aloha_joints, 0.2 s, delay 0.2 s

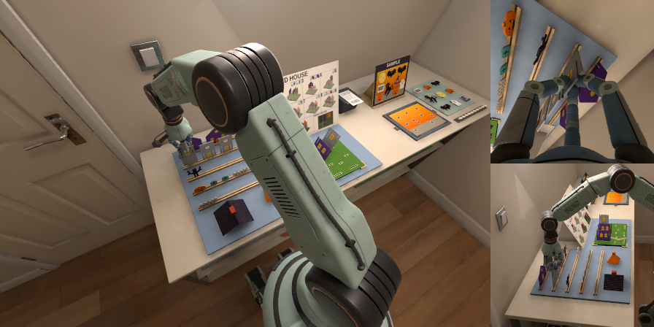R joints -17 39 77 -4 55 20, 566 175 139, 5 0 -100, 100 -1 5, 6, tips 0 -12 146, 11 6 147, -7 5 147. Torso joints 271. Base. Camera 38 178 709, 51 -26 -82, -45 -89 0
[-0.300, 0.674, 1.337, -0.070, 0.953, 0.342, 0.04, 0.000, -0.012, 0.146, 0.011, 0.006, 0.147, -0.007, 0.005, 0.147, 0.271, 0.000, 0.000, 0.000]

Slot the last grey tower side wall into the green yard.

[-0.294, 0.573, 1.260, -0.054, 1.134, 0.302, 0.23, 0.000, 0.017, 0.126, -0.023, -0.014, 0.117, 0.024, -0.015, 0.116, 0.271, 0.000, 0.000, 0.000]
